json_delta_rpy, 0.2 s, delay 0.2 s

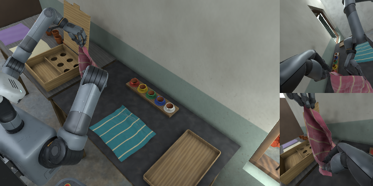R 583 162 961, -18 75 -63, 98 20 -4, 0, tips 15 40 124, 24 51 125, 6 50 126, -13 47 121. L 654 215 1150, 7 -29 -96, -24 93 -29, 0, tips 15 -41 124, 24 -49 124, 6 -48 125, -13 -47 121. Base. Camera -137 -661 1945, 59 35 -73, 52 -86 0

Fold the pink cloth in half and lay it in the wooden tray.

{"right": {"position": {"x": 5.0, "y": -8.6, "z": 7.4}, "rotation": {"roll": -3.2, "pitch": 2.8, "yaw": 3.0}}, "left": {"position": {"x": 3.4, "y": -0.3, "z": -4.3}, "rotation": {"roll": -0.4, "pitch": 0.9, "yaw": 3.8}}}
